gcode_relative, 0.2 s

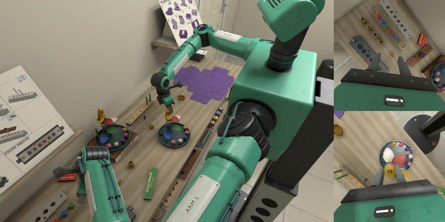R 487 -88 199, -15 -21 -97, -82 57 1, 32. L 514 515 254, 33 27 -90, 65 -76 1, 51. Base. Camera 72 670 975, 37 -64 -67, -87 -49 0

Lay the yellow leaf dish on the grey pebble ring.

T1 G91 G1 X0.1 Y-0.1 Z-3.2 A0.0 B0.0 C0.0 S1.3
